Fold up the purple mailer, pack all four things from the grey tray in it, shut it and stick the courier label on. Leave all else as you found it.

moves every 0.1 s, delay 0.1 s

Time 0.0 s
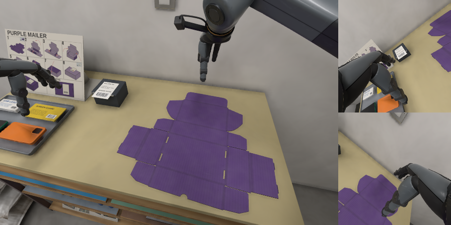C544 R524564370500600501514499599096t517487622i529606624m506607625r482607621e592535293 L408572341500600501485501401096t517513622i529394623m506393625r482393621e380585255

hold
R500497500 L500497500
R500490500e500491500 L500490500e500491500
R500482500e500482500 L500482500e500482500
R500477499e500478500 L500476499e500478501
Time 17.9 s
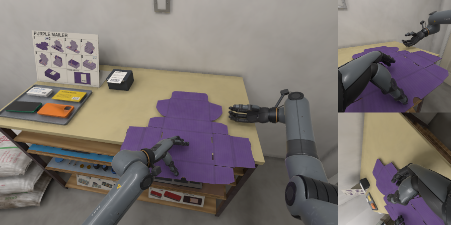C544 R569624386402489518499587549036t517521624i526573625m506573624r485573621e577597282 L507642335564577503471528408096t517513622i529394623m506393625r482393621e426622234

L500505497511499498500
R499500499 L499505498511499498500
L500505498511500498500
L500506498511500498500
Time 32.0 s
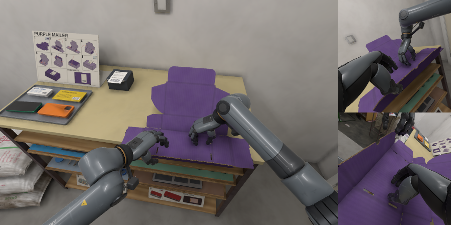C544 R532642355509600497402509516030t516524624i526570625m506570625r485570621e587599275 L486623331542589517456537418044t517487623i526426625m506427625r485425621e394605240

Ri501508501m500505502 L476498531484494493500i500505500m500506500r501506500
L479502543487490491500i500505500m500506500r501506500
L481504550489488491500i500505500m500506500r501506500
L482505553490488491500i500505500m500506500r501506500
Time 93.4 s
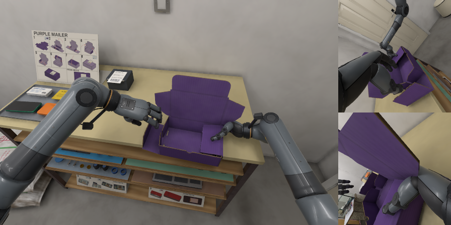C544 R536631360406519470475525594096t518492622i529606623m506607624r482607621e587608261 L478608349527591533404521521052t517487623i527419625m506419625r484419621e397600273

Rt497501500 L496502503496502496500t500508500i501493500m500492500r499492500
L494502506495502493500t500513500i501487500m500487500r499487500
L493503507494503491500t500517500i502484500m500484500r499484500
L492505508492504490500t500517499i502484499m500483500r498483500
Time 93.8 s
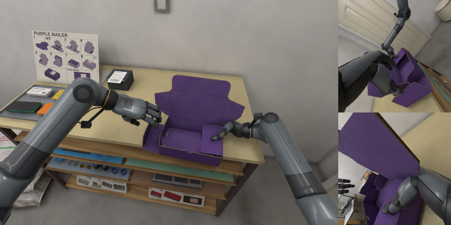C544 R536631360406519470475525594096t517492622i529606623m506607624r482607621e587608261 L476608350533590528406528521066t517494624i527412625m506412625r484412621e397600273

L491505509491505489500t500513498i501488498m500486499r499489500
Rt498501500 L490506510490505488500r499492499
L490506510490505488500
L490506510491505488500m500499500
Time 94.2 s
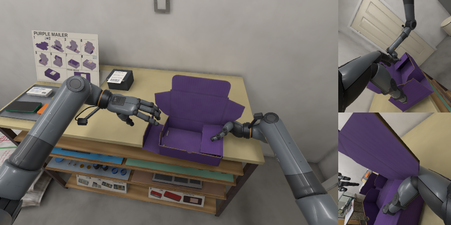C544 R536631360406519470475525594096t517492622i529606623m506607624r482607621e587608261 L473610353550586513414546523096t516511622i529395624m506394624r482395621e401602276

L491506510491505488500
L492509509491504488500
L494513509493504488500
L497517508495503488500
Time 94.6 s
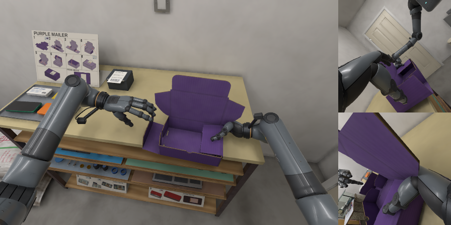C544 R536631360406519470475525594096t517492622i529606623m506607624r482607621e587608261 L469614357568574497429567521096t516512622i529394623m506393624r482393621e408603282

Rt499500500 L500520507496502489500
L501522506497502489500
L502523505498501489500
L505523503498501491500
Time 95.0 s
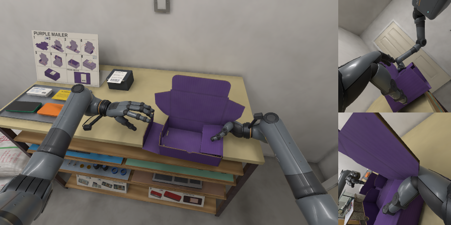C544 R536631360406519470475525594096t517491622i529606623m506607624r482607621e587608261 L469621360578561491441578519096t516512622i529394623m506393624r482393621e414604286

L508521501498501493500
L509518500499500496500
L509514498
L510507497500500500500
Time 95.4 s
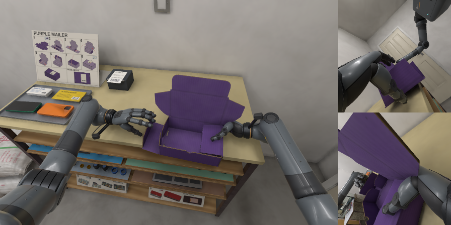C544 R536631360406519470475525594096t518491622i529606623m506607624r482607621e587608261 L473631361585551489451585518096t516512622i529394623m506393624r482393621e421605290

L511503497t501502500
L512503497
L512502497t501504499
L512501496
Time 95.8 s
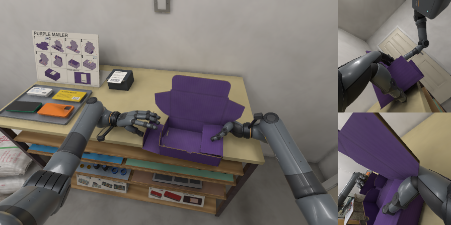C544 R536631360406519470475525594096t518491622i529606623m506607624r482607621e587608262 L477631360585552489451585518096t516510623i529394623m506393624r482393621e422606289

L512498496t502505498
L511495497
L509492498
L507490498t501498501
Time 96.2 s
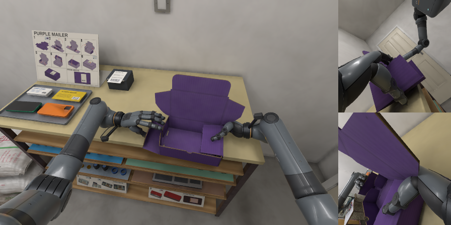C544 R537631360406519470475525594096t518491622i529606623m506607624r482607621e588608261 L481630359585552489450585518096t517517620i529394623m506393624r482393621e423608287

L505490498t500496502
L504494499t500495502
Rt498501500 L502498500t500495502
Lt500495502
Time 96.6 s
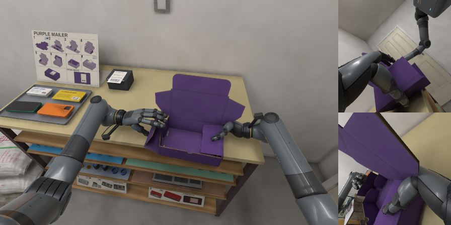C544 R537631360406519470475525594096t518491622i529606623m506607624r482607621e588608261 L483627358585552489450585518096t518516621i529394623m506393624r482393621e423609286

L500499500
Lt499495501
Lt499495501
Lt499496501
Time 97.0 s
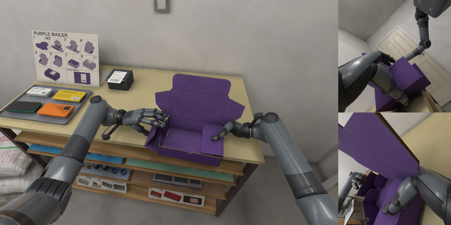C544 R537631360406519470475525594096t518491622i529606623m506607624r482607621e588608261 L483627358585552489451585518096t518514622i529394623m506393624r482393621e423609286

Lt499497501
hold
Lt499498501
hold
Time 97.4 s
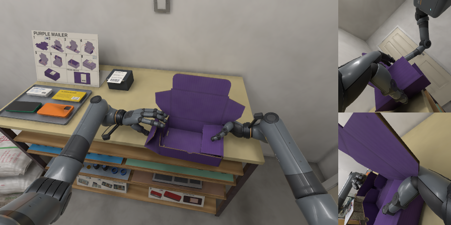C544 R537631360406519470475525594096t518491622i529606623m506607624r482607621e587608261 L483627358585551489451585518096t517512622i529394623m506393624r482393621e423609286

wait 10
Rt497501500
hold
hold
hold
hold
hold
Rt498501500
Li500502501m500501500r500501500
L504498499501500501500t500497501i499506502r501506500
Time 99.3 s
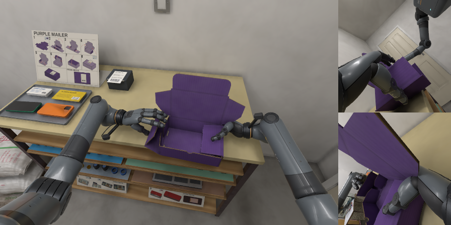C544 R537631360406519470475525594096t517491622i529606623m506607624r482607621e587608261 L483627358585552489451585518096t517513622i529394623m506393624r482393621e423609286

L509494496501499503500t500493502i499508502m500503500r501509500
L512493495502499505500t500484504i499511503m500505501
L512495495503499505500t500471504i499515502m500508501r500503500
L511497496504499505500t500473504i499513502
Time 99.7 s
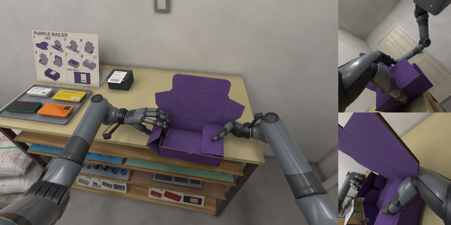C544 R537631360406519470475525594096t517491622i529606623m506607624r482607621e588608261 L486625357582556490446582519093t517509623i528402626m506396624r483401621e422610284

L510499497504499505500t501472501i499513501m500507501
Rt499501500 L509499498504499506500t500489500i500503500m500502500e494499498
L509500498504499506500t500497500i500501499m500503500r500505500
L508501497504499506500t499507500i501496498m500501499r501506500
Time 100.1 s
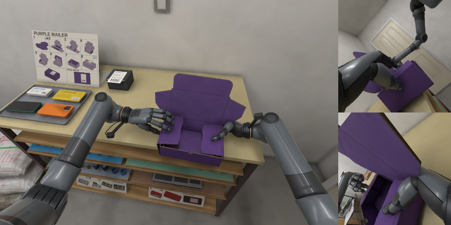C544 R537631360406519470475525594096t517491622i529606623m506607624r482607621e587608261 L491624356576564496438575523055t518482627i527417628m506403626r483402621e420610282

L507501497504499507500t499511499i501494498m500499499
L507501498505499507500t500512498i501493498r500503500
L507502498505498507500t500507498i500496499m500499500r500502500
L505504499504498508500i500499500r500502500
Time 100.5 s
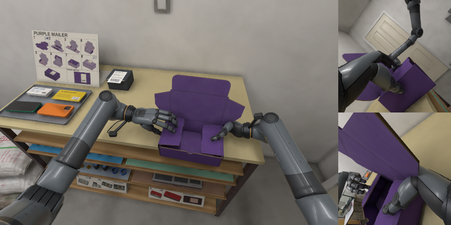C544 R536631360406519470475525594096t517491622i529606623m506607624r482607621e587608261 L493625355570571501431568526070t517494626i527412625m506403625r483408621e419610281

L503505500504499508500t500499500i500501500m500502500r500503500
L502504501504499508500i500502500
L503504500504499508500
L503504500505499509500t500497500m500501500
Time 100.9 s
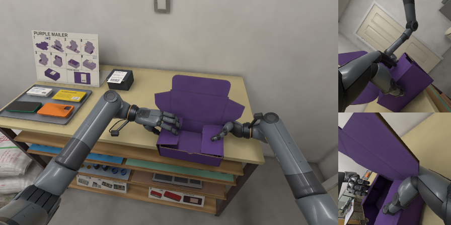C544 R536631360406519470475525594096t517491622i529606623m506607624r482607621e587608261 L495627355559580508422555529073t517497625i527412625m506405625r484411621e416609281

L503505501505499509500i500501500r500501500
L502505501505499508500m500501500
L502505500505498508500t500498500i500502500m500501500r500502500
L502506499506497508500t500498500m500502500
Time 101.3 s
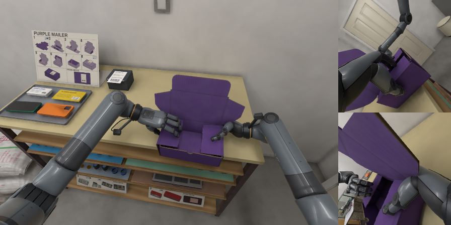C544 R536631360406519470475525594096t517491622i529606623m506607624r482607621e587608261 L495629356549586514415544531071t517495625i527411625m506405625r484411621e415608281

L501507499506497507500t500497500i500504500
L501507499506497507500t500498500r500501500
L501507499505497507500m500501500r500501500
L500505500503498505500
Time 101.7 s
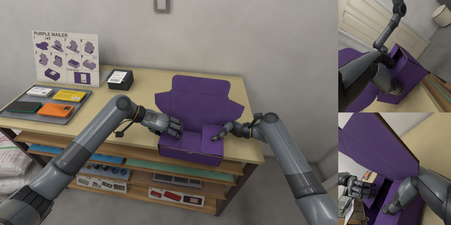C544 R536631360406519470475525594096t517491622i529606623m506607624r482607621e587608262 L496631356539589523410531530068t517493625i527411625m506407625r484413621e413608280

Li500504500m500501500r500501500
Lt500499499i500504500m500502500r500502500
R500500500500500500500 L500500500500500500500i500504500
Lt500498499i500505500m500502500r500502500
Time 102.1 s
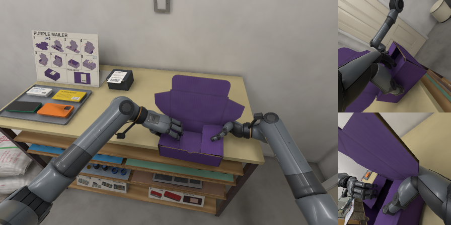C544 R536631360406519470475525594096t518491622i529606623m506607624r482607621e587608261 L496632355535590526408527530066t517492625i527412625m506408625r484414621e413608279

Lt500497500i499506500m500503500r500503500
Lt500496500i499507500m500504500r500504500
Lt500496500i499508500m500504500r500504500
Lt500496500
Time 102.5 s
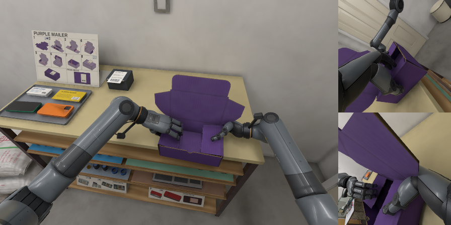C544 R536631360406518470475525593096t517491622i529606623m506607624r482607621e587608262 L496632355535590526408527530061t517490624i527414625m506412625r484418621e413608279

Lt500496500i499507500m500502500r500503500
L499501501501500501500t500495500m500502500
L499502503502499502500i499507500
L499503503503499504500m500502500r500502500
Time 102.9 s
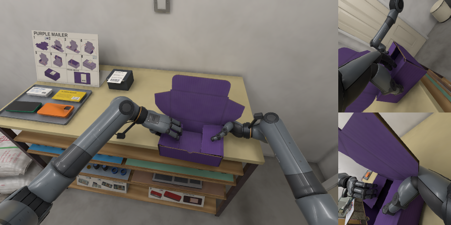C544 R536631360406518470475525593096t517491622i529606623m506607624r482607621e587608261 L496632356534590527408526529056t517488624i527416625m506415625r485421621e413608279

L500504501504499505500t500495500i499507500m500502500
L501503500503499504500i499507500m500502500r500502500
L501502500t500496500m500502500r500502500
Lt501495499i500506499m500503499r500503500
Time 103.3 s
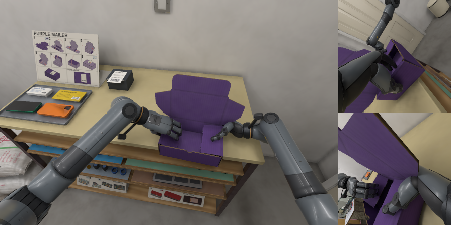C544 R536631360406518470475525593096t518491622i529606623m506607624r482607621e587608262 L496633356528591531406519529051t517486624i527420625m506417625r485423621e412608279

Li500506499r500503500
Lm500503500
Lt501494500i500505500r500502500
Lt500495500
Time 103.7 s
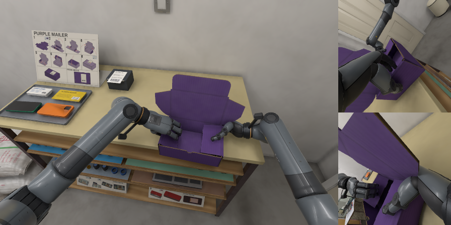C544 R536631360406518470475525593096t518491622i529606623m506607624r482607621e587608261 L496633356528591531406519529048t517485623i526423624m506420624r485426621e412608279

Lt500497500i500503500
Lt500498500
Lm500499500
Lt500499500
Li500502500
Lt500499500
hold
Lt500499500
hold
hold
hold
hold
Lt500499500
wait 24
L500502501499499503500t501497500
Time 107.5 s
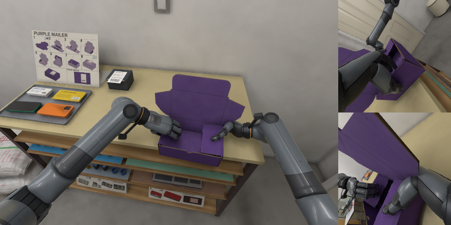C544 R536631360406518470475525593096t518491622i529606623m506607624r482607621e587608261 L496633356528591531406520529049t516487624i526423625m506420624r485427621e412608279

L500504502497497506500t501490499i500504499m500502500
L500506503496497508500t501492500m500501500
L500506504495497509500t501492500i500505500m500502500r500501500
L500507504495497510500t501493499i500506500m500502500r500502500
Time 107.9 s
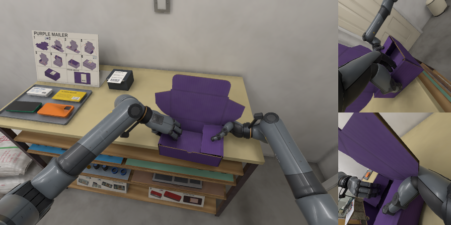C544 R537631360406518470475525593096t518491622i529606623m506607624r482607621e587608262 L495635357517595526404511524042t517482624i526425624m506421624r485427621e414606283

L500507504495498510500t501493499i500507500m500503500r500503500
L501506503497499510500t500492498i500507499m500504499r500503500
L501506501498499510500t500492499i500507499m500504500r500503500
L500505501498500510500t500491499i500506499m500504500r500503500
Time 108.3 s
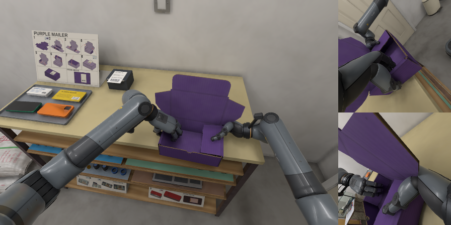C544 R536631360406518470475525593096t518491622i529606623m506607624r482607621e587608261 L495638358504598521402499522033t517477623i526430624m506425624r485431621e416604288

L500505501498500509500t501490499i500505500m500503500
L500506501499500508500t501489498i500506499m500504499r500503500
L499506501499500508500t501488497i500506499m500504499r500503500
L498506501499500508500t501487497i500507499m500504500r500503500
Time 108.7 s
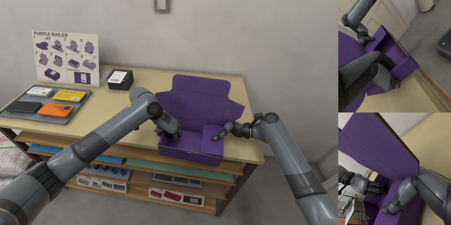C544 R536631360406518470475525593096t518491622i529606623m506607624r482607621e587608262 L494639358491598519403487522025t517473623i525434624m506429624r486434621e418602292

L497506501500500507500t501487497i499508499m500503500
L495506501t501486497i499509498
L494507501500500502500t501485496i499510498
L493507502i499511497m500502499
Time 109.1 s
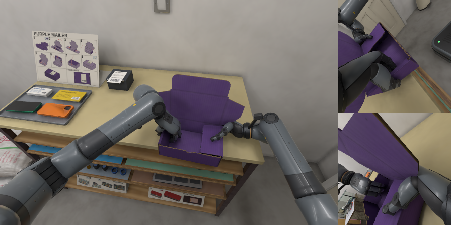C544 R536631360406518470475525593096t518491622i529606623m506607624r482607621e587609262 L494639358484597519404480521023t517472623i525433624m506432624r486436621e419600295

L492507502t501484495i499512497r500503499
L491507502
L491507502t501482494i499513497m500503499
L493507501505500499500
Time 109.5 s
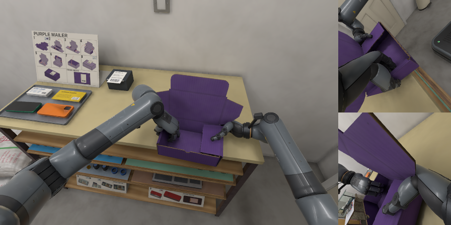C544 R536630360406519470475525594096t518491622i529606623m506607624r482607621e587608262 L492639359484597518404481521023t517472623i525433624m506432623r486436621e418600294

L494507500510500497500t501481494i499514497
Rt497501500 L494508500512500497500t502480493i499515496
L495508500512500497500
L495508500512499497500t503478493i499516496m500504499
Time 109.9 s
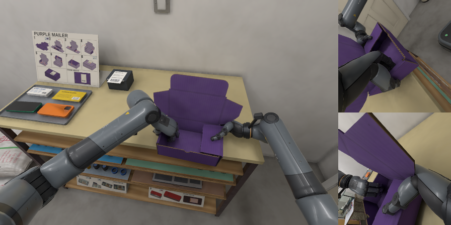C544 R536630360406519470475525594096t518492622i529606623m506607624r482607621e587609262 L492639359490594532403484518022t515471623i525433624m506433623r486437620e415603290

L495508501511499496500t504477492r500502500
L496507502504500497500
L496507503497501498500t505475491i499517495
L496507503493501497500
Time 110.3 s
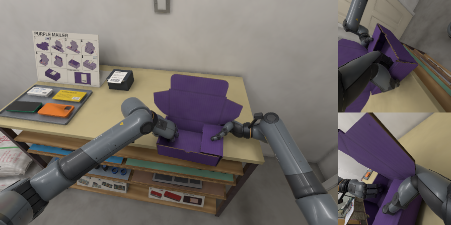C544 R536630360406519470475525594096t518492622i529606623m506607624r482607621e587609262 L492639359497591540402489517021t515471622i525433624m506434623r486438620e411605283

L496507503492501497500t506474490i499518494m500504498
L497507503492501497500
L497507503492501497500t507471489i498522493m500507498r500504499
hold
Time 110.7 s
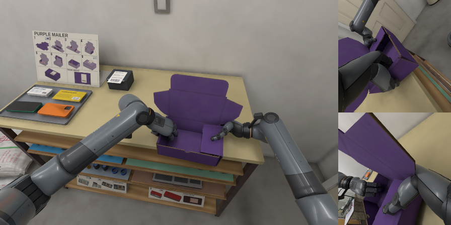C544 R536630360406519470475525594096t518492622i529606623m506607624r482607621e587608262 L492639359504596529402498519020t515470622i525433624m506434623r486437620e412604285

hold
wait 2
L498507502
L498507501499499501500
L498508501502499503500
